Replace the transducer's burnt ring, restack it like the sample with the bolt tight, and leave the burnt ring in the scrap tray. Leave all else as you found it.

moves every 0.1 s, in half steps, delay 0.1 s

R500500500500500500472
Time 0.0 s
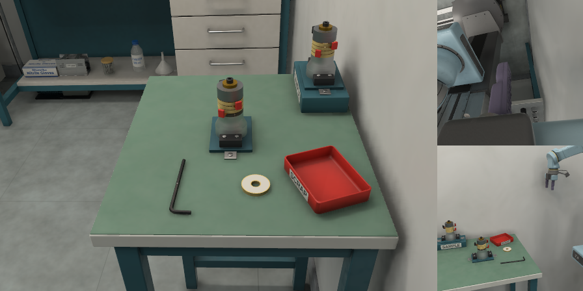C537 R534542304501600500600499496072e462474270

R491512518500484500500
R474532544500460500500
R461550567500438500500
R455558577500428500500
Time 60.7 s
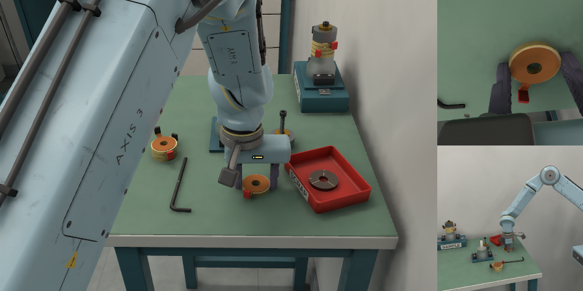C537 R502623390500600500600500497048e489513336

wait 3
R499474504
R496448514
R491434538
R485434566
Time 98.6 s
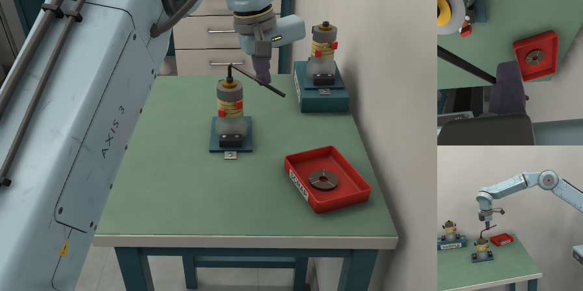C537 R511587414516599494595486527000e482517343

R369500489482504529500
R373502536492504534500
R394502582505502534500
R430504609518502530500
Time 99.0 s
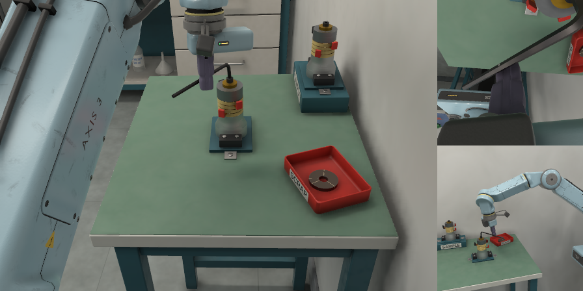C537 R485586415495599484596509526000e476515344

R473504618533504523500
R512502616541504516500
R556502608549504503500
R594504590548506487500
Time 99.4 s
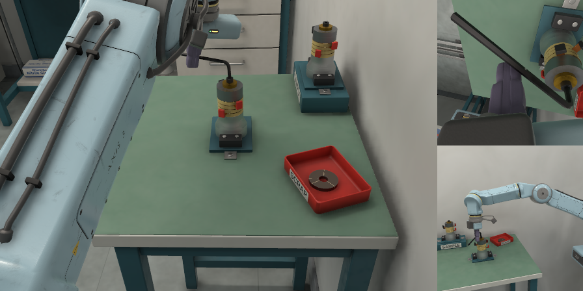C537 R482587439481598508595517527000e477533354

R622500547532506469500
R631498502510506459500
R621498451488506462500
R595496415474504471500
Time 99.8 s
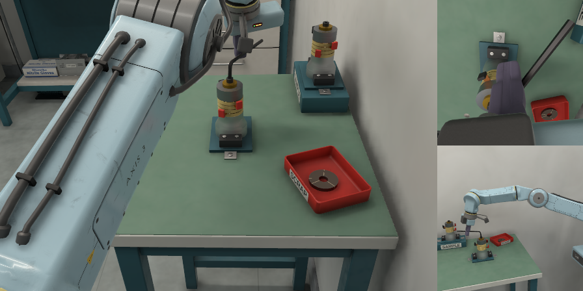C537 R507587446503597525596490525000e482539355

R554496399471504480500
R520498397473504488500e498416454
R489498399473502494500e489422457
R451500398469502501500e473430462
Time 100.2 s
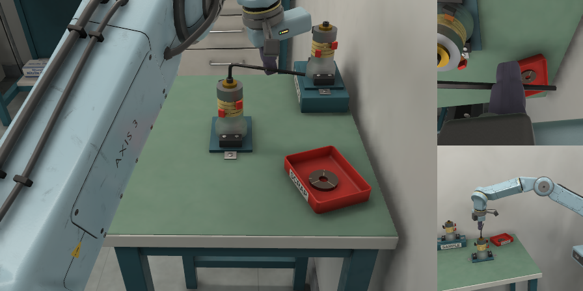C537 R517587425517598505595482525000e484525347

R411500411468504510500
R380498446473504521500
R367500492483504531500
R372502541494504535500
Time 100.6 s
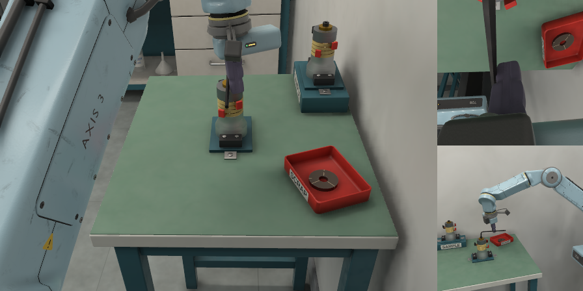C537 R497587409507599485597497525000e478513341

R397502577506502532500
R435504598516502524500
R468502609525502519500
R509504615539504517500
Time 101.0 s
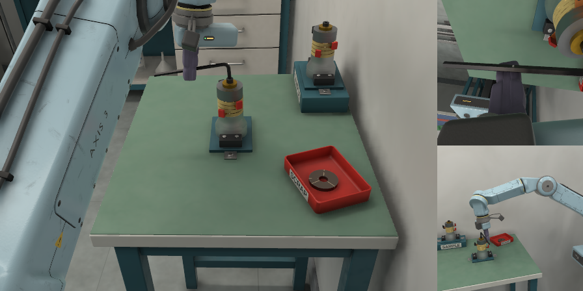C537 R479587426487599491596515524000e474523350

R548504617554506512500
R592502590549506491500
R619500557536506468500
R622498514516506457500
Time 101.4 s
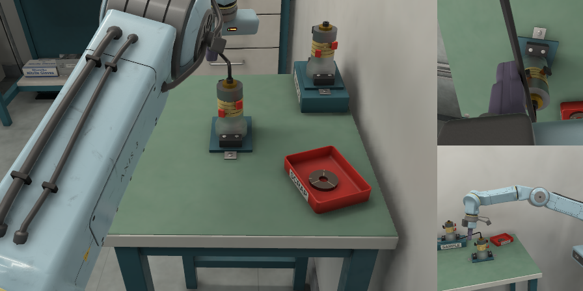C537 R492588447488596523597506525000e480538355

R614498474496506455500
R587496449486504469500
R559496441481502487500
R537498446481502500500
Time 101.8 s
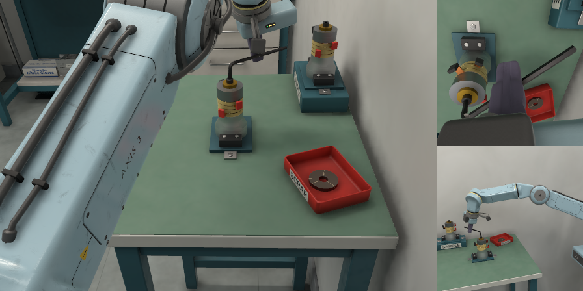C537 R513587441513597521596482523000e482535353

R519500460485502507500
R508500479492500507500
R503500491
hold
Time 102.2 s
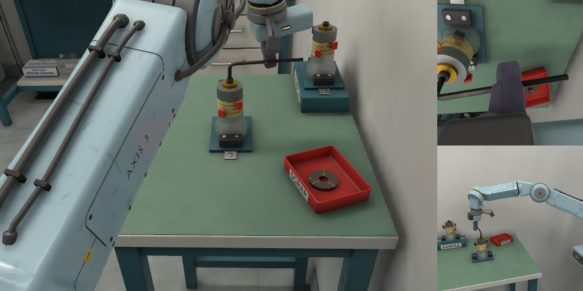C537 R518587434510599512596487523000e485533351

hold
R501500483497524509500
R502500468490546516500
R502498474494534513500
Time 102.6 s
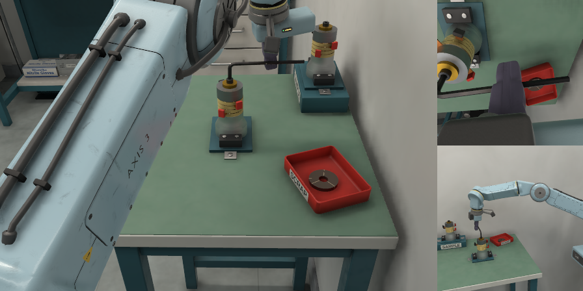C537 R518587431507599509599492512000e486532351

R501498491497512505500
hold
hold
R496500482495524504500
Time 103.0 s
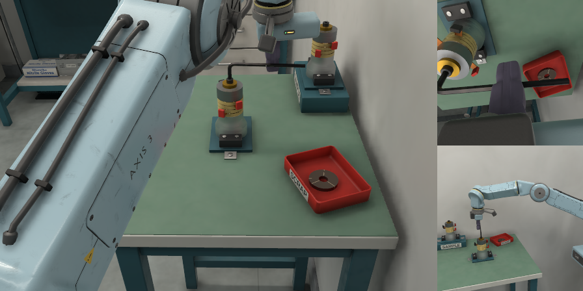C537 R518587429504600506600496502000e487533350

R496500468492544509500
R496500474496534506500
hold
R499500496498502501500
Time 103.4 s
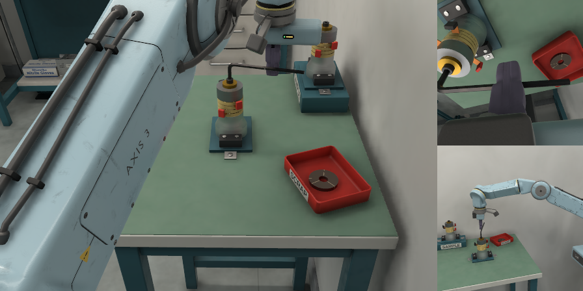C537 R518587425501600502598499481000e487530349

hold
hold
R500500475498530501500
R500500448499562503500
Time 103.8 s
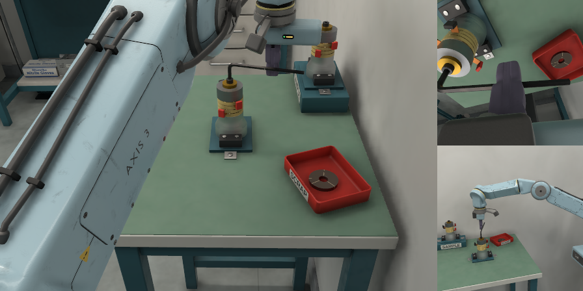C537 R518587424501600501597500478000e487530349

R491498432500578500500e487422454
R481498426500584500500e477420453
R462498432498588501500e460428460
R442498443498590501500
